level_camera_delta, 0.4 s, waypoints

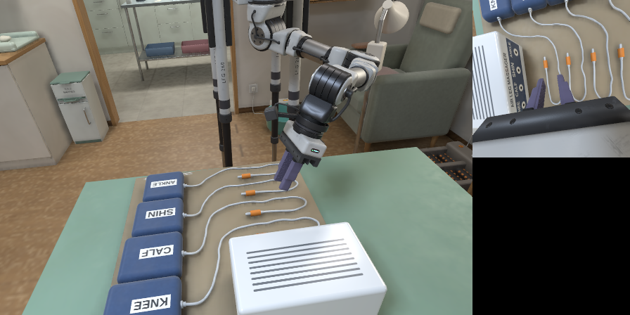R 79 426 522, -40 90 -15, -21 7 97, 25. Base. Camera 574, -3 57 82, 100 6 0

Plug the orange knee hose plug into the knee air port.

R493529476499509503500
